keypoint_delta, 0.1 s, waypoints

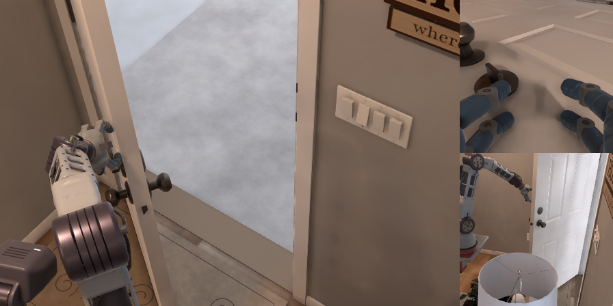R -375 1283 1148, 12 67 73, -25 -69 68, 50, tips 18 -33 147, 18 33 147, -18 33 147, -18 -32 146. Base. Camera 2506, -4 76 65, 100 6 0

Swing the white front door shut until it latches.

R543503516531493499514493504t500500500i500501500m500501500r500500501 B501500500
